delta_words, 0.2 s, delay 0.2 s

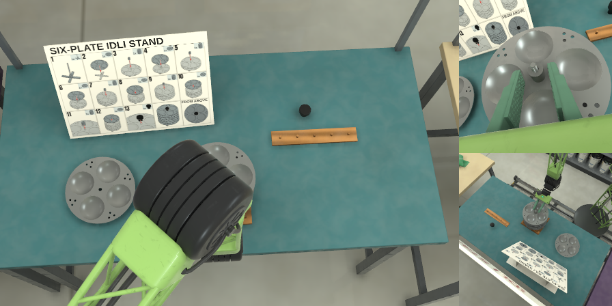R -19 1321 439, -4 59 81, 100 -1 6, 34. Base. Camera 1497, 1 93 36, 100 -1 0

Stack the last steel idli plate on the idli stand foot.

R left 29 up 19 near 37 tipaway 6 ccw 6 tipright 9 open 40 B500500500
